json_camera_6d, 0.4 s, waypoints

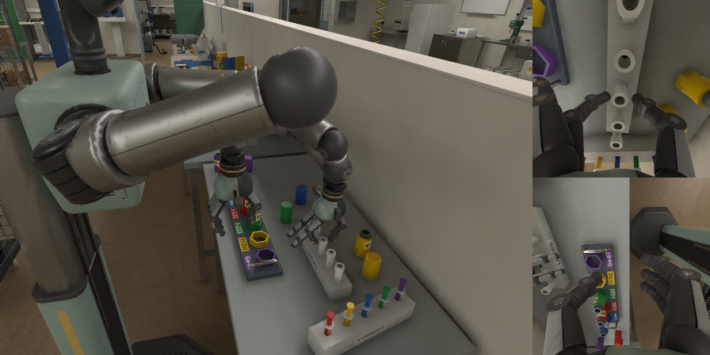R -80 114 813, -2 87 49, -96 12 -26, 57, tips 0 -38 145, 23 36 146, 0 37 147, -23 36 146. L 171 179 956, -7 87 49, 96 -7 26, 31, tips 0 25 145, 23 -100 132, 0 -24 147, -23 -102 130. Base. Camera 721, 2 -87 -49
{"right": {"position": [-0.080, 0.114, 0.813], "rotation": [0.284, 0.478, -0.831, -0.959, 0.121, -0.258], "gripper": 0.057, "thumb": [0.000, -0.038, 0.145], "index": [0.023, 0.036, 0.146], "middle": [0.000, 0.037, 0.147], "ring": [-0.023, 0.036, 0.146]}, "left": {"position": [0.171, 0.179, 0.956], "rotation": [-0.259, -0.485, 0.835, 0.964, -0.070, 0.258], "gripper": 0.031, "thumb": [0.000, 0.025, 0.145], "index": [0.023, -0.100, 0.132], "middle": [0.000, -0.024, 0.147], "ring": [-0.023, -0.102, 0.130]}, "base": [0.000, 0.000, 0.000]}

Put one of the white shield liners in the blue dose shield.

{"right": {"position": [-0.080, 0.114, 0.813], "rotation": [0.284, 0.478, -0.831, -0.959, 0.121, -0.258], "gripper": 0.057, "thumb": [0.000, -0.038, 0.145], "index": [0.023, 0.037, 0.146], "middle": [0.000, 0.036, 0.147], "ring": [-0.023, 0.036, 0.146]}, "left": {"position": [0.172, 0.181, 0.952], "rotation": [-0.258, -0.486, 0.835, 0.964, -0.070, 0.258], "gripper": 0.007, "thumb": [0.000, 0.017, 0.145], "index": [0.023, -0.103, 0.129], "middle": [0.000, -0.015, 0.147], "ring": [-0.023, -0.103, 0.130]}, "base": [0.000, 0.000, 0.000]}
